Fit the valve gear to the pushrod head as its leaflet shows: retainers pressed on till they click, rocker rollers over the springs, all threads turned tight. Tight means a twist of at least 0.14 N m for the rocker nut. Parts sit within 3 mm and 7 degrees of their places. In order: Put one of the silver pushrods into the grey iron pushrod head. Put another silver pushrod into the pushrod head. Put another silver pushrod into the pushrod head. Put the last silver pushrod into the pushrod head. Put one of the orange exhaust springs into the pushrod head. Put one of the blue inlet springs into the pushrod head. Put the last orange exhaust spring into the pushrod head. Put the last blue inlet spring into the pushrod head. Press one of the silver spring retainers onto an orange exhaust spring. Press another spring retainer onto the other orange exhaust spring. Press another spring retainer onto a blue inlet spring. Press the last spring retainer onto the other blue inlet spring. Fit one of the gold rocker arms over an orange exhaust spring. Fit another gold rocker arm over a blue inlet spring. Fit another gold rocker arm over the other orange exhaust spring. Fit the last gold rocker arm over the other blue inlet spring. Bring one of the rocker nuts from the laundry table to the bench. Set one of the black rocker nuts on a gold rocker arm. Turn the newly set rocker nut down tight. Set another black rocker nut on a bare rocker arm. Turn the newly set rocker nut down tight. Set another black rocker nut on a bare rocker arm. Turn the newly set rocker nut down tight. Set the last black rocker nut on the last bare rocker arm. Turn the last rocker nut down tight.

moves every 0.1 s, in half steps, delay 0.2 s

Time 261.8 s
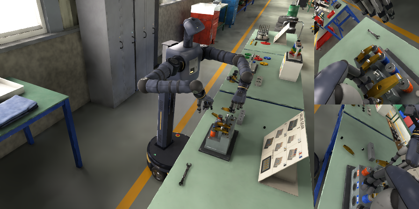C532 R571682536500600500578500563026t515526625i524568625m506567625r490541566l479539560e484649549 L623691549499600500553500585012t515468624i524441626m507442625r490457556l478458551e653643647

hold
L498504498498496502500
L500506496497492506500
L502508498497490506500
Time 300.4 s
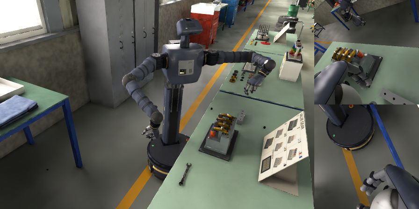C532 R485734535428566521569567528023t515527624i523566626m507566626r490540566l479539559e458654572 L665682597500600500589500545032t515477624i524429626m506429625r490460566l478461559e689647682

R500542486499524508500e533520490
R499530490499518506500
R499516494
hold
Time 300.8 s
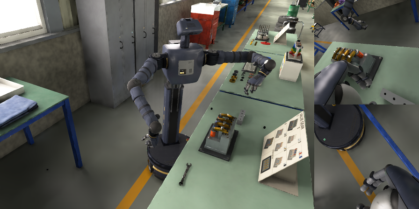C532 R484744532429561536568572513023t515527624i523566626m507566626r490540566l479539559e466661569 L665682597500600500589500545032t515477624i524429626m506429625r490460566l478461559e689647682

R500500500498500500500
hold
hold
hold
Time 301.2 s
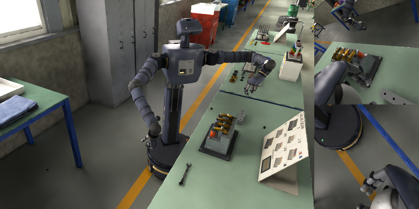C532 R484745532430560538568573510023t515527624i523566626m507566626r490540566l479539559e468662568 L665682597500600500589500545032t515477624i524429626m506429625r490460566l478461559e689647682

B500500497
B500500491
B500500484
B500500477
R498500502 B500500471
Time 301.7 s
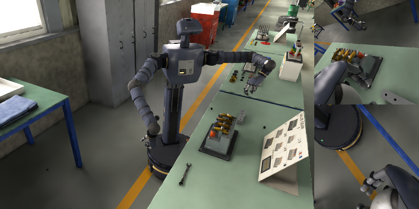C532 R482745533430560539568573509023t515527624i523566626m507566626r490540566l479539559e466662569 L663682595500600500590500544032t515477624i524429626m506429625r490460566l478461559e689647681

L498500498 B500500465
R498500500 B500500460
R498500500 B500500455
B500500449
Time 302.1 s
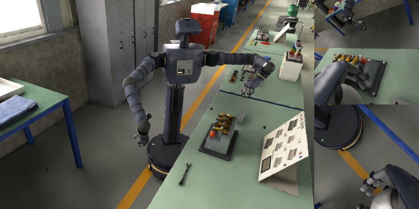C532 R468745540434560545569573503023t515527624i523566626m507566626r490540566l479539559e457662577 L655682585500600500594500535032t515477624i524429626m506429625r490460566l478461559e689647669

B500500444
L498498500 B500500440
B500500436
L498500500 B500500431
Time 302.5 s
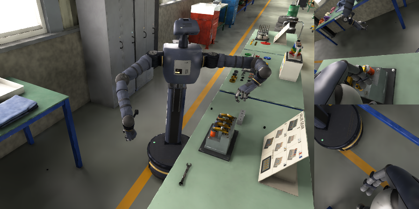C532 R447745555442560555568573492023t515527624i523566626m507566626r490540566l479539559e443662592 L639682568500600500598500519032t515477624i524429626m506429625r490460566l478461559e686647647

R498500502 B500500428
B500500425
B500500422
B500500420
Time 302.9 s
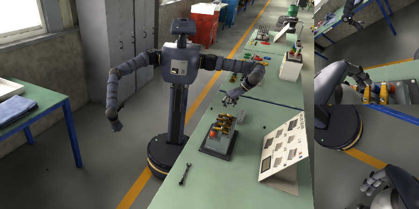C532 R424745579456560566565573477023t515527624i523566626m507566626r490540566l479539559e428662616 L614682551500600500600500498032t515477624i524429626m506429625r490460566l478461559e677647618

B500500419
B500500418
B500500417
B500500416
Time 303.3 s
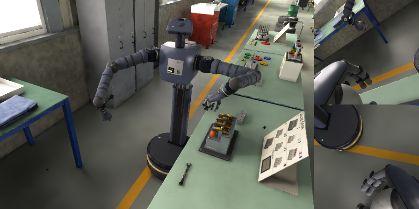C532 R404745613473560575557573462023t515527624i523566626m507566626r490540566l479539559e417662647 L581682539500600500596500473032t515477624i524429626m506429625r490460566l478461559e659647588

B500500417
L500498502 B500500418
B500500419
B500500421
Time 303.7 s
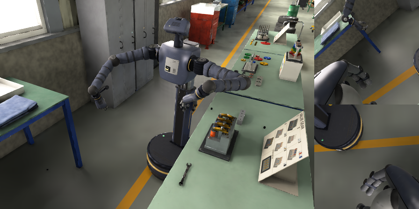C532 R393745652494560579545573448023t515527624i523566626m507566626r490540566l479539559e414662681 L545682535500600500586500449032t515477624i524429626m506429625r490460566l478461559e634647563

B500500424
B500500427
B500500430
B500500433
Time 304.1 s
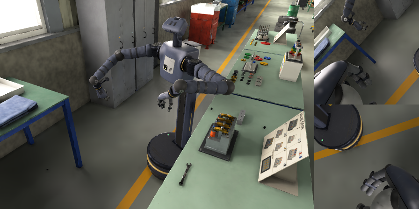C532 R392745690513560579532573439023t515527624i523566626m507566626r490540566l479539559e420662713 L512682540500600500571500430032t515477624i524429626m506429625r490460566l478461559e604647545

B500500437
B500500442
B500500448
R500498498 L502500498 B500500453
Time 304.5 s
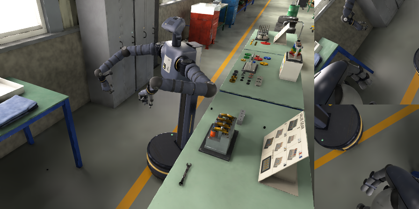C532 R398745721528560574519573434023t515527624i523566626m507566626r490540566l479539559e431662739 L485682550500600500556500417032t515477624i524429626m506429625r490460566l478461559e575647536

B500500458
B500500463
R500500498 B500500469
B500500475
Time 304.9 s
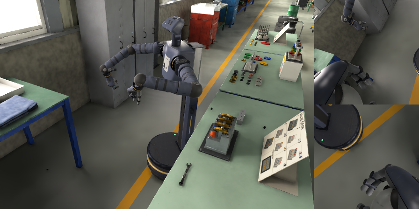C532 R406745742539560570509573432023t515527624i523566626m507566626r490540566l479539559e442662756 L468682560500600500543500410032t515477624i524429626m506429625r490460566l478461559e555647534

L502500498 B500500482
B500500488
R500500498 L502500498 B500500494
B504500498
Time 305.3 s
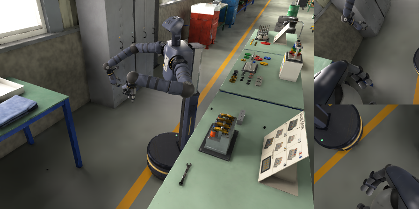C532 R411745751543560567504573431023t515527624i523566626m507566626r490540566l479539559e449662764 L460682566500600500537500407032t515477624i524429626m506429625r490460566l478461559e543647534

B514500501
B527500501
B539500501
B549500501
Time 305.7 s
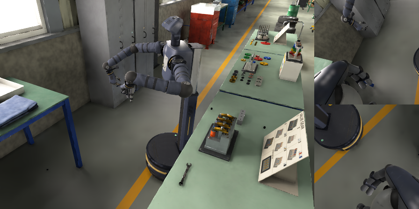C532 R408745751543561567504573431023t515527624i523566626m507566626r490540566l479539559e447662765 L457681565499600500537500407032t515477624i524429626m506429625r490460566l478461559e539647533

B556500501
B560500500
B561500500
B560500501
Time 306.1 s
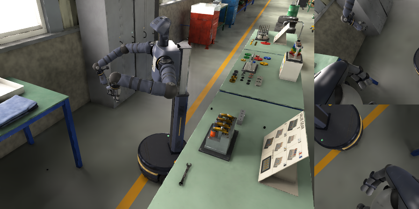C532 R385745747544560567504573431023t515527624i523566626m507566626r490540566l479539559e426662761 L434682561500600500537500407032t515477624i524429626m506429625r490460566l478461559e519647530

B556500501
B549500500
B540500500
B528500500
